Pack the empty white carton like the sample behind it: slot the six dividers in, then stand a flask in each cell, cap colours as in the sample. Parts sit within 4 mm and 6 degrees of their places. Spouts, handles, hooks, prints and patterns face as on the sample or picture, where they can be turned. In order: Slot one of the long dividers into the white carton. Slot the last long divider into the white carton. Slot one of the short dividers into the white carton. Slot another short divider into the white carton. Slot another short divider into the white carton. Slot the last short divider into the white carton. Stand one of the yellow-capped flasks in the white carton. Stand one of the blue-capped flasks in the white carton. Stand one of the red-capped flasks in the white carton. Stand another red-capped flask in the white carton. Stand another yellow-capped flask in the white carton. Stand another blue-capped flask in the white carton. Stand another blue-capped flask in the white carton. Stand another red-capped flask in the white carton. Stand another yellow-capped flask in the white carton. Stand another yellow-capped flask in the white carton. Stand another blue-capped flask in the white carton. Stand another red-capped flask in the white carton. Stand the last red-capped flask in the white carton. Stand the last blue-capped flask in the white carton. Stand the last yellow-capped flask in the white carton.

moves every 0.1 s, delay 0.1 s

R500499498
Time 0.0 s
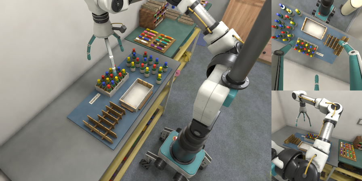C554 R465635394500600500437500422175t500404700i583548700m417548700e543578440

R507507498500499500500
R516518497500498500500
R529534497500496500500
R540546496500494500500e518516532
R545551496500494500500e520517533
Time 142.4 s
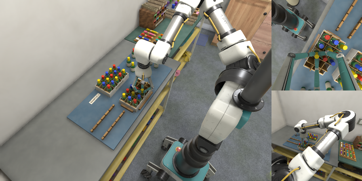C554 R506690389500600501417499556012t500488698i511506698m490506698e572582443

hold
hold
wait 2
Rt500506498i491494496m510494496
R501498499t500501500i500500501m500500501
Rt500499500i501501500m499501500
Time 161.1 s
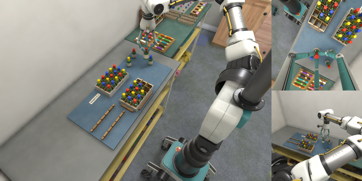C554 R513662441500600501417499556012t500488699i510506699m488507699e604583452

R499499419i490494496m510495496e482481488
R498500419t500506498i491495497m509495497e478481487
R498503420t500505498i492496497m508496497e473482485
R498512423m507496497e470486486
R499522429i493496497e467491487
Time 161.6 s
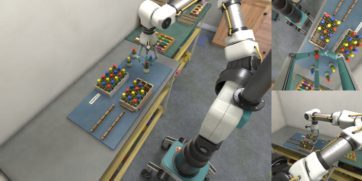C554 R512663414500600501417500556013t500488699i510506699m488507699e597577448

R499533446i492496497m508495497e470500492
R500538464t500507498i490495496m510494496e476507498
R500531481t500508498i489494496m511494496
R501519491
hold
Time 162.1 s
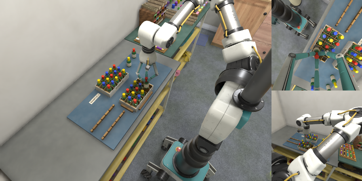C554 R512675397500600500417500556012t500488699i510506699m488507699e586575444

Rt500506498i490494496m510494497
Ri491495497m509495497
R500499499t500505498i492495497m508495497
Rt500504498i493496497m507496497
R500500498t500504499
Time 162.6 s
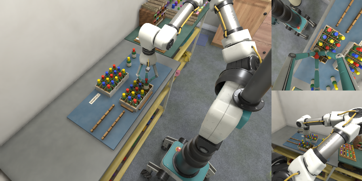C554 R512676397500600500417500556013t500488699i510506699m488507699e585576445

R500502498500500501500t500505499i492496497m508496497
R500506497t500508498i488494496m511494496
R500511498
R500521498i489495496
R500529498t500506498i491495497m509495497
